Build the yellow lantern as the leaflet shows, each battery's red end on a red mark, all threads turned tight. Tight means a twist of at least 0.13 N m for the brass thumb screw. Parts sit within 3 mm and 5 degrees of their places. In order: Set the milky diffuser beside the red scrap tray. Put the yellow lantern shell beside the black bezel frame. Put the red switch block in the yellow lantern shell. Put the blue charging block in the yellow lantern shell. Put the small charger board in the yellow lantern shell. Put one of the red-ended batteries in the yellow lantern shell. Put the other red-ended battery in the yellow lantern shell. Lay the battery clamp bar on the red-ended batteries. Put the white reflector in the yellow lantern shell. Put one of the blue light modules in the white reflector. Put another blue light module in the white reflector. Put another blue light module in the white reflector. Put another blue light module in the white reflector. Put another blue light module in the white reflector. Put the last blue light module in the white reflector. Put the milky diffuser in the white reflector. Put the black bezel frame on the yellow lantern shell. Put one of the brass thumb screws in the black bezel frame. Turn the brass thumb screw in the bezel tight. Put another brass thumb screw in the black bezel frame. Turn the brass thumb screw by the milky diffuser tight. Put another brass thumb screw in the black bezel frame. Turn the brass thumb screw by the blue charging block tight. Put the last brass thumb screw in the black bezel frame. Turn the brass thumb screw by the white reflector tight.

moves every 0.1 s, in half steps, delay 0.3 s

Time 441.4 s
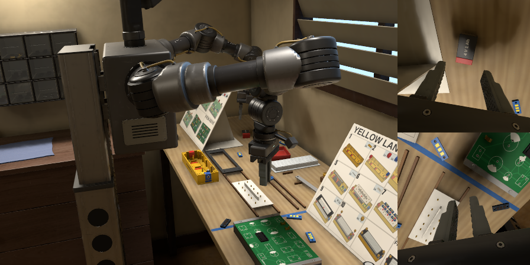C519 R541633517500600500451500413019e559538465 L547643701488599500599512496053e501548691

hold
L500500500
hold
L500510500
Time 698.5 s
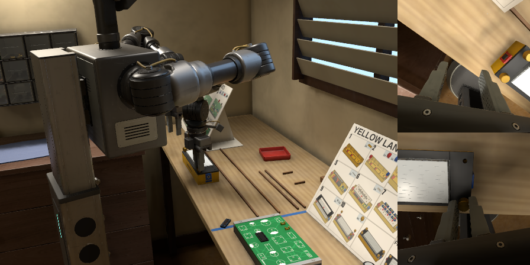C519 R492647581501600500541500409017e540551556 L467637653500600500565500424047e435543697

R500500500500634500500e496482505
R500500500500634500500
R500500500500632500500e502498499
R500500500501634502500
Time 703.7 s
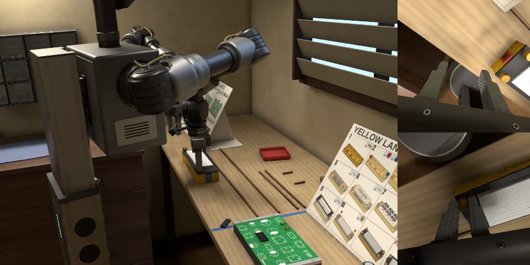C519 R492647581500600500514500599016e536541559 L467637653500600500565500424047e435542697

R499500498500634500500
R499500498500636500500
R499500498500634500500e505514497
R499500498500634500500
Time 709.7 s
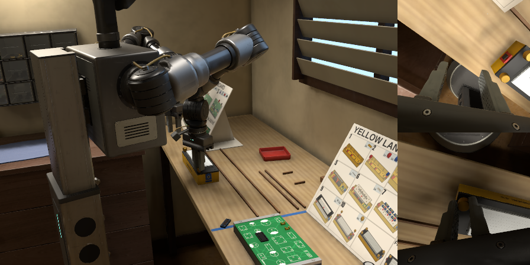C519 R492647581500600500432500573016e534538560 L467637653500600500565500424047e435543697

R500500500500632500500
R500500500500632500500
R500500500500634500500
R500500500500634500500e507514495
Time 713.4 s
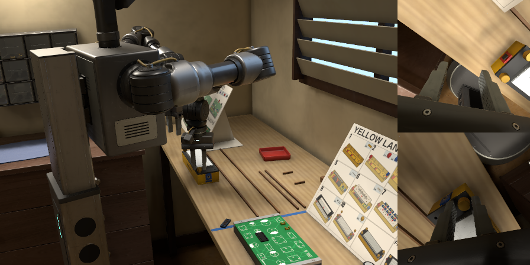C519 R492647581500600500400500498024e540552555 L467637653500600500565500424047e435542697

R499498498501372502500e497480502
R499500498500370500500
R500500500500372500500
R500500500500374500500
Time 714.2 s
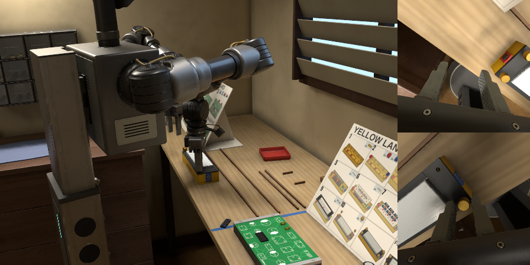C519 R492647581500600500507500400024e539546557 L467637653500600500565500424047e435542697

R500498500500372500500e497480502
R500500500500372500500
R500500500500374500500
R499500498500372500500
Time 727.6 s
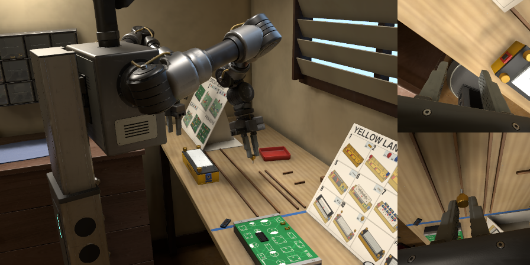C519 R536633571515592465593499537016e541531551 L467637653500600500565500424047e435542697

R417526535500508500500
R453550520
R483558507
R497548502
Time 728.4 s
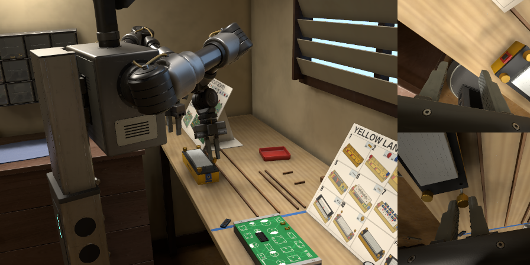C519 R507642584511592463596500527016e524539569 L467637653500600500565500424047e435542697

hold
hold
hold
R500502500
R502502499
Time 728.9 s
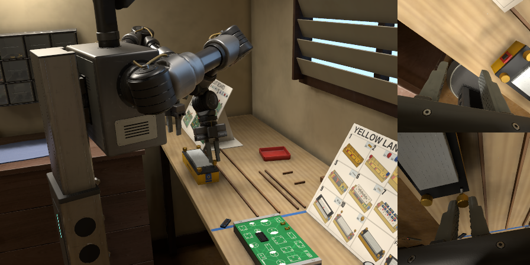C519 R507642584511592463596500527016e524539569 L467637653500600500565500424047e435542697

R502504499
R502504499
R500504500
hold
R500502500
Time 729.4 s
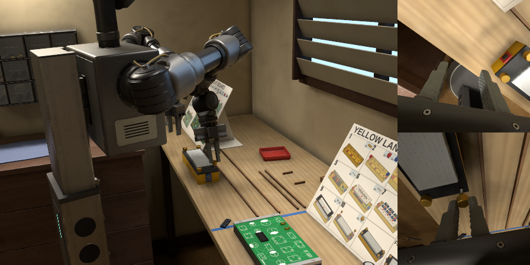C519 R507643584511592463596500527016e524540569 L467637653500600500565500424047e435542697

R500502500
R500506500
R499508498
R499508498
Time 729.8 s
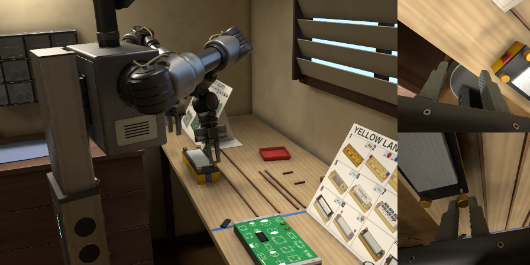C519 R507643584511592463596500527016e524540569 L467637653500600500565500424047e435542697

hold
R500502500
R500502500
R500504500
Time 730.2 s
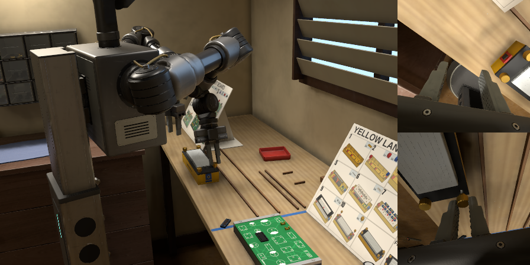C519 R507645584511592463596500527016e524541569 L467637653500600500565500424047e435542697

R500506500
R500508500
R500508500
R500506500
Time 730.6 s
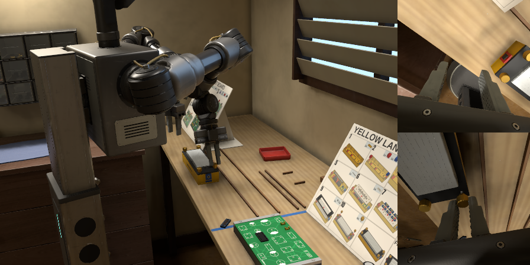C519 R507646584511592463596500527016e524542570 L467637653500600500565500424047e435542697

R500500500
hold
hold
hold
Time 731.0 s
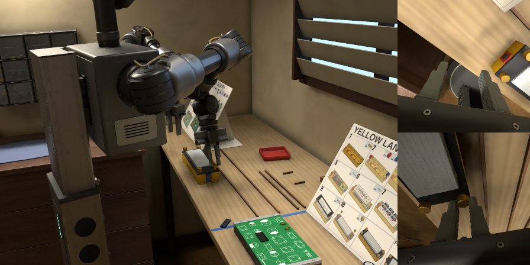C519 R507646584511592462596500527016e524542570 L467636653500600500565500424047e435542697

hold
hold
R500500500500500500510
R500500500500500500508
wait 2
R500500500501496502500
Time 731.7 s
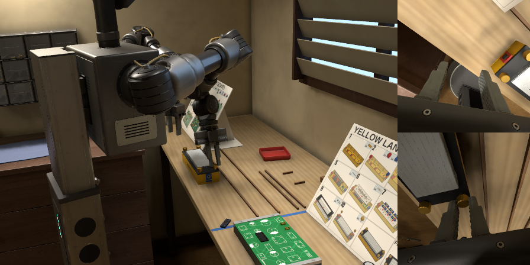C519 R507646584511592462596500527016e524542570 L467637653500600500565500424047e435542697

R500500500503474512500
R500500500506448523500e524494481
R500500500508428529500e535500473
R498502501510424529500
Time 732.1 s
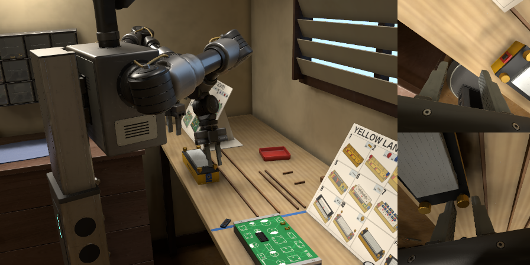C519 R507646584511592463596500527024e524542570 L467637653500600500565500424047e435542697

R498502501512422528500e541506467
R499500503511422526500
R501500502511422524500
R501500502511426519500
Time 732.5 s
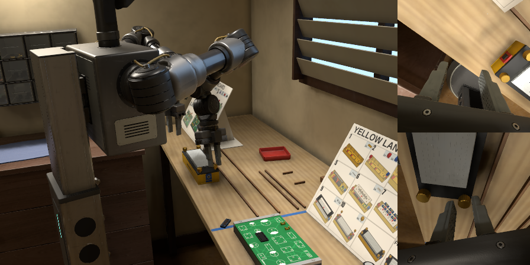C519 R507647584508596472573513567024e530541564 L467636653500600500565500424047e435542697

R500500500510440515500
R498500501507458510500
R498500501505470507500
R500500500503474505500
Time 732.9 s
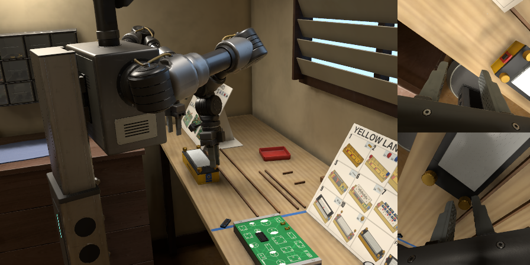C519 R507647584505598483530515594024e535540560 L467637653500600500565500424047e435542697

R500500500505474504500
R500500500506470505500
R499500498508454509500
R500500500511436509500
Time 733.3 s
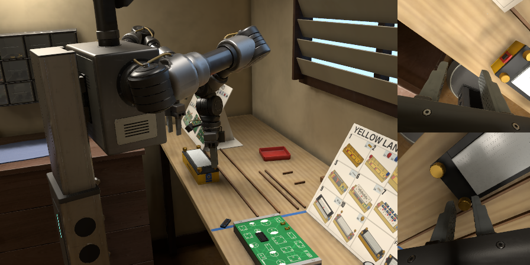C519 R507647584504599487509513599024e536539558 L467637653500600500565500424047e435542697

R500502500514424510500
R499502503515424507476
R498500501511448505500
hold
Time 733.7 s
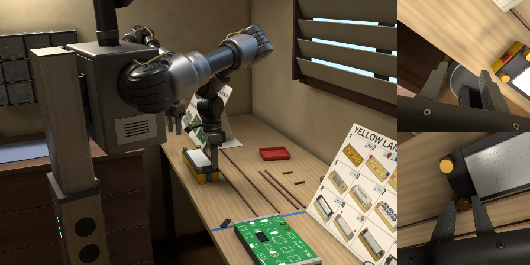C519 R506647585502600494476506597024e539538555 L467637653500600500565500424047e435542697

hold
R500498500500508500500
R500500500500548500500
R500500500500592500500
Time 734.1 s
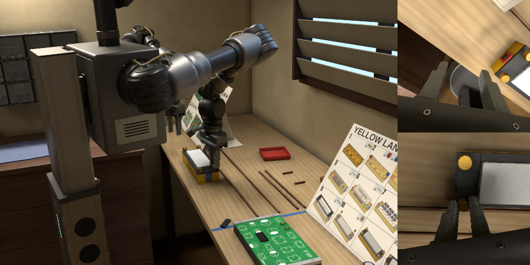C519 R506647585500600500449500586017e540537553 L467637653500600500565500424047e435542697

R500500500500624500500
R500500500501632502500
R500500500501634502500e511518488
R500500500500634500500
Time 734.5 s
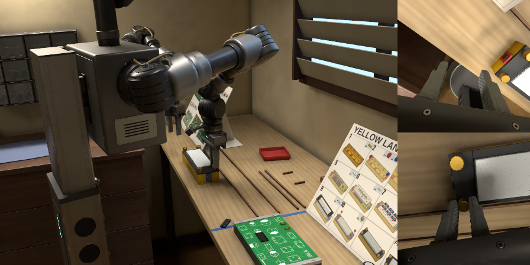C519 R506647585500600500484500599017e542540552 L467637653500600500565500424047e435542697

R500500500500632500500
R499500498500634500500
R499500498500634500500
R499500498500636500500
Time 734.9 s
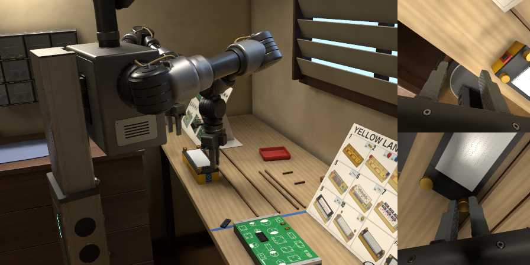C519 R506647585500600500564500577017e544544550 L467637653500600500565500424047e435543697

R499500498500634500500e509520492
R499500498500634500500
R499500498500632500500
R499500498500634500500e504520495
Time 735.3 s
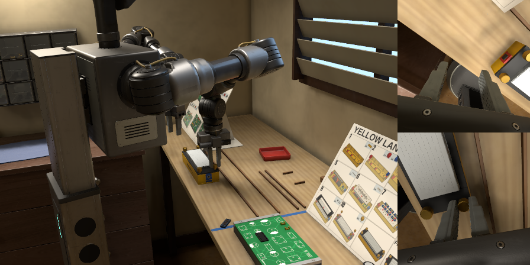C519 R506647585500600500599500513017e545547549 L467637653500600500565500424047e435543697

R500500500500634500500
R500500500500634500500e500500500
R500500500500634500500e498490501 Le502502499
R500500500500628500500
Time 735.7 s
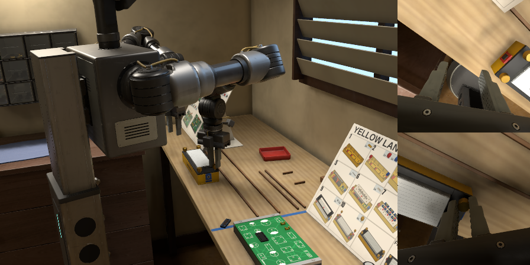C519 R506647585500600500566500425017e546552548 L467636653500600500565500424047e435542697

R500500500500602500500
R500500500500572500500
R500500500500552500500
R500500500500546500500
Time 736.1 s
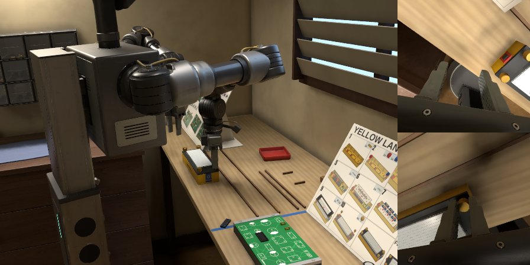C519 R506647585500600500498500400017e546551548 L467636653500600500565500424047e435543697

R500500500500544500500e501490502
R500500500500548500500e496478505
R500500500500574500500
R500500500500606500500e503502498
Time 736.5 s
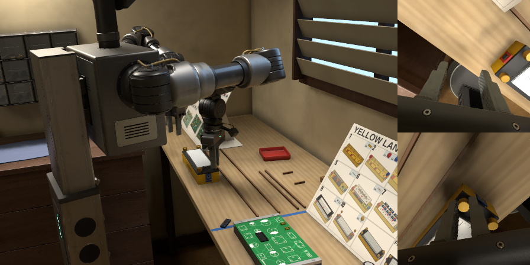C519 R506647585500600500458500409017e546553547 L467636653500600500565500424047e435543697

R500500500500626500500
R500500500500634500500e499492503 Le501498502
R500500500500634500500
R500500500500626500500e502498499
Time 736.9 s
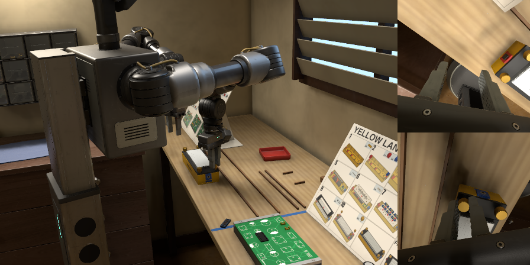C519 R506647585500600500416500446017e546552548 L467636653500600500565500424047e435542697

R500500500500586500500
hold
hold
hold
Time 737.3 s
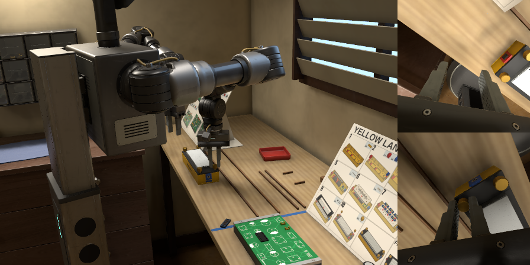C519 R506647585500600500401500517017e546552548 L467637653500600500565500424047e435543697

R500498500500500500510
R500498500500500500507
hold
hold
R500500500500492500500
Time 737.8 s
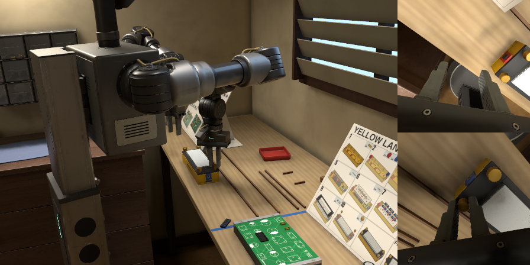C519 R506647585500600500406500534017e546552548 L467637653500600500565500424047e435543697

R500500500500452500500
R500500500500408500500
R500500500502376499500e495480506
R500500500502368499500
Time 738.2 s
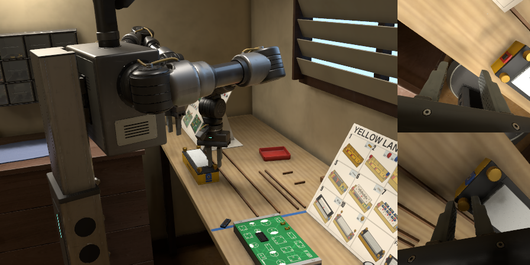C519 R506647585500600500405500531024e546552548 L467636653500600500565500424047e435543697

R500500500500366500500
R500500500500368500500e491476508
R502500499500366500500
R500498500500366500500
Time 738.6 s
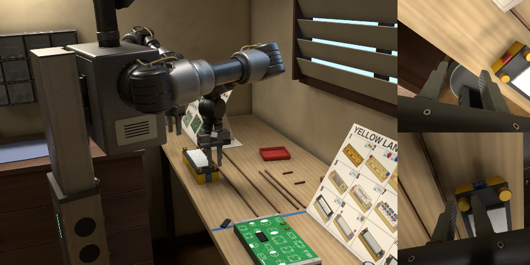C519 R506647585500600500410500456024e545549549 L467636653500600500565500424047e435543697

R499498498500366500500
R499498498500366500500e488478511
R499500498500366500500
R500500500500366500500
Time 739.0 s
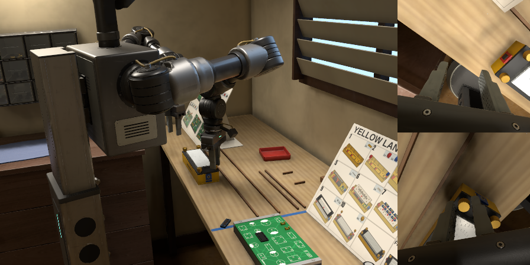C519 R506647585500600500475500403024e544544550 L467637653500600500565500424047e435543697

R500500500500366500500e488478511
R500500500502366499500
R500498500502366499500
R499500498500368500500e488478508
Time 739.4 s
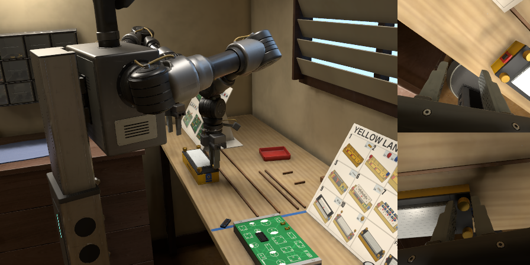C519 R506647585500600500557500418024e542540552 L467637653500600500565500424047e435543697

R500500500500366500500e490488507
R500500500500366500500e498500501
R500500500500366500500
R502498499500366500500
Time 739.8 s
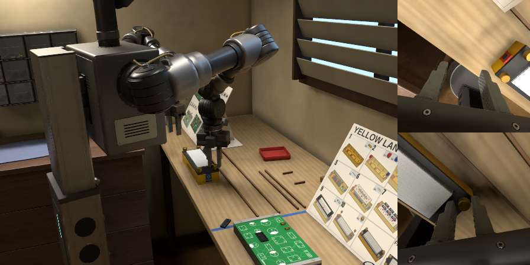C519 R506647585500600500599500489024e540536554 L467637653500600500565500424047e435543697

R500500500500366500500e500504500
R500498500500366500500
R500500500500368500500
R502500499500366500500e500504500
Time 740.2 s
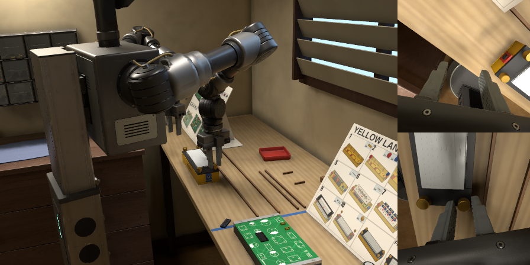C519 R506647585500600500573500569024e540536554 L467637653500600500565500424047e435543697

R499500498500366500500
R500498500500374500476
R500500500500414500500
R500500500
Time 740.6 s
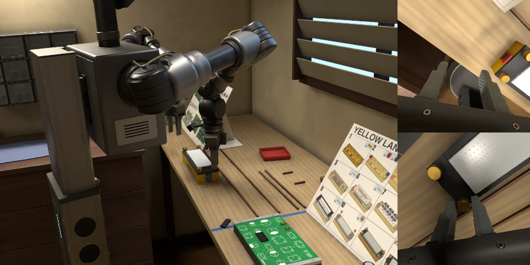C519 R506647585500600500506500600024e540536554 L467637653500600500565500424047e435543697

hold
hold
hold
R500500500500508500500
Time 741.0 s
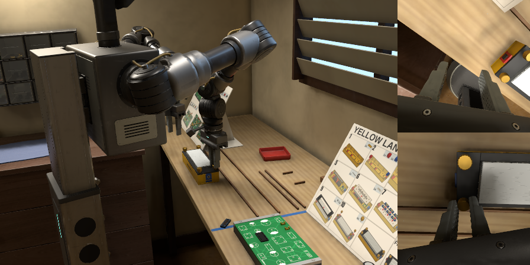C519 R506647585500600500449500586017e539535554 L467637653500600500565500424047e435543697

R500500500500548500500
R500500500500594500500
R500500500500624500500
R500500500500632500500
R500500500500632500500e510520490
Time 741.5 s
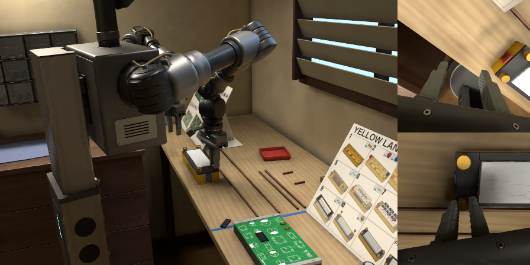C519 R506647585500600500464500593016e540537553 L467637653500600500565500424047e435543697

R500500500500632500500
R500500500500634500500
R500500500500634500500
R500500500500634500500e507518495
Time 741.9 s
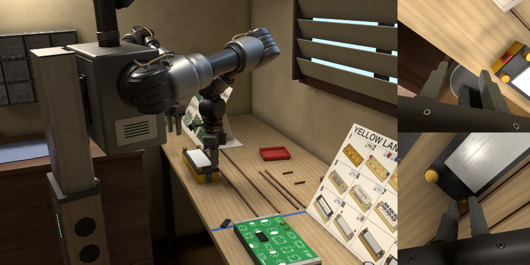C519 R506647585500600500546500589016e542541551 L467637653500600500565500424047e435543697

R500500500500632500500
R499500498500634500500
R499500498500634500500
R500500500500634500500
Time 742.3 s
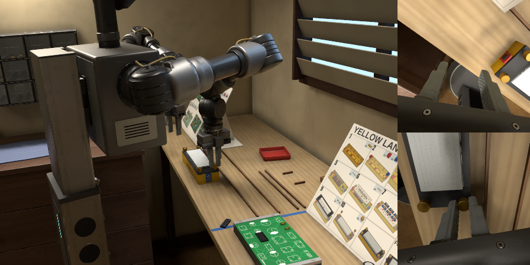C519 R506647585500600500594500533016e544544550 L467636653500600500565500424047e435543697

R500500500500634500500e507518493
R500500500500634500500
R500500500500634500500
R500500500500634500500
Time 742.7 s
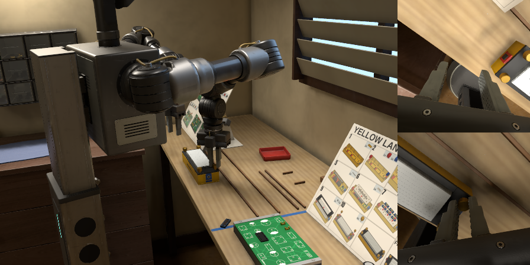C519 R506647585500600500587500450016e545548549 L467637653500600500565500424047e435543697

R500500500500634500500e502502499
R500500500500632500500e499488503
R500500500500634500500
R500500500500634500500
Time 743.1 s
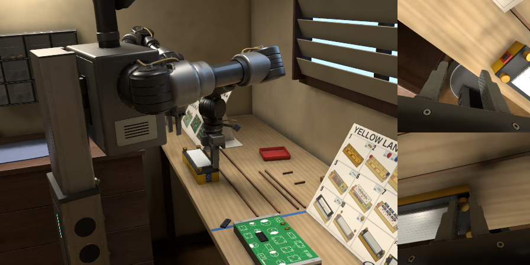C519 R506647585500600500508500400016e546553547 L467636653500600500565500424047e435543697

R499500498500634500500e498496501 Le498500501
R499500498500634500500e499488503
R500500500500632500500
R500500500500634500500
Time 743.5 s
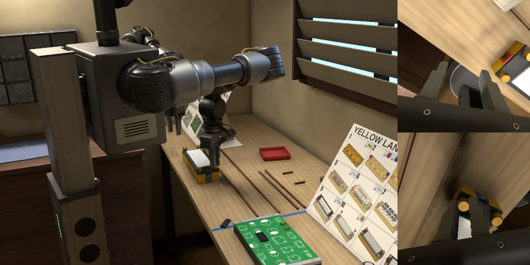C519 R506647585500600500429500430016e546552547 L467637653500600500565500424047e435542697

R500500500500626500500e504516495
R500500500502586499500
R500500500500540500500
hold
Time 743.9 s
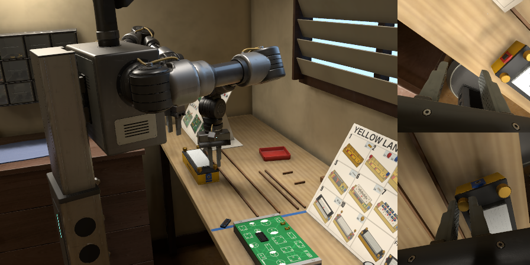C519 R506647585500600500400500508016e547554547 L467637653500600500565500424047e435542697

hold
hold
R500500500502500499510
R500500500502500499508
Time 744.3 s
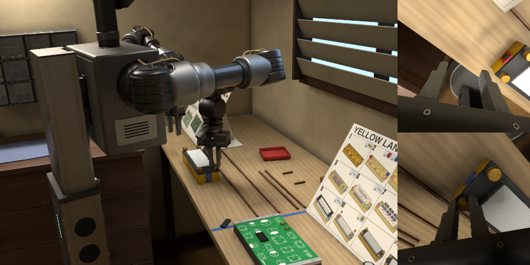C519 R506647585500600500406500534016e547554547 L467636653500600500565500424047e435542697

hold
hold
hold
hold
R500500500500474500500
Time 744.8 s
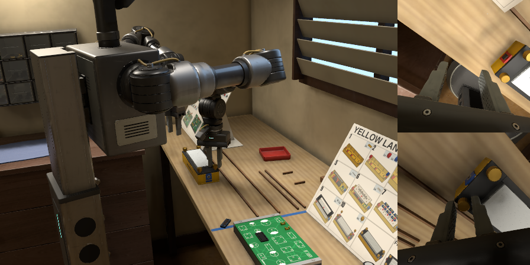C519 R506647585500600500406500534024e547554547 L467637653500600500565500424047e435542697

R500500500500428500500
R500498500500388500500
R499498498500370500500e496476505
R499500498500366500500
R500500500499366498500
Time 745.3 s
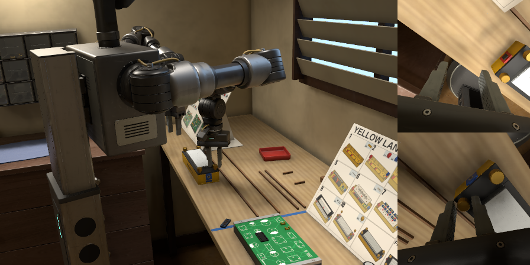C519 R506647585500600500400500508024e547553547 L467637653500600500565500424047e435542697

R500500500499368498500
R500500500500368500500e495476506
R500500500500366500500
R502498499500366500500
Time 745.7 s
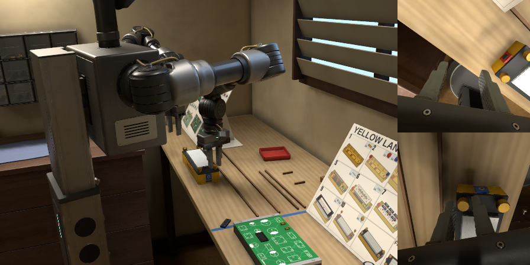C519 R506647585500600500429500430024e545549549 L467637653500600500565500424047e435542697

R499498498500366500500
R500498500500366500500e490476510
R500500500500366500500
R500500500502366499500
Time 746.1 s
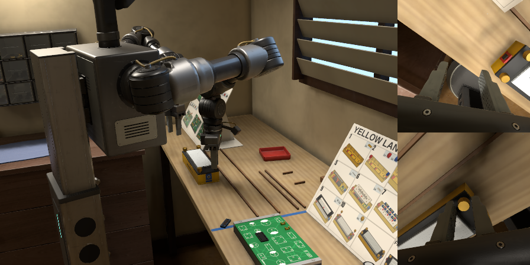C519 R506647585500600500507500400024e544545550 L467637653500600500565500424047e435542697

R499500498500366500500
R499500498500366500500e488474508
R500500500500368500500
R500500500500366500500
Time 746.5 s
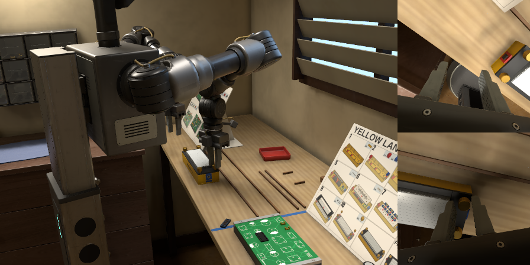C519 R506647585500600500580500441024e542541552 L467637653500600500565500424047e435542697

R500498500500366500500
R500498500500368500500e502496499
R500500500500366500500
R500500500500366500500
